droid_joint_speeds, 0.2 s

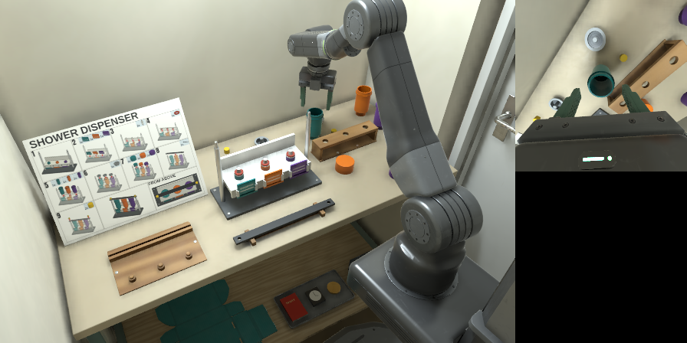R joints 10 52 60 0 68 -139, 667 -168 136, 0 0 -100, -78 -63 0, 74. Torso joints 511. Base. Camera -230 614 907, 63 -39 -67, -54 -84 -3

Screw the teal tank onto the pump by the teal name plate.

[0.00, 0.07, 0.04, 0.00, -0.11, 0.00, 0.33, 0.000, 0.000, 0.000, 0.00]
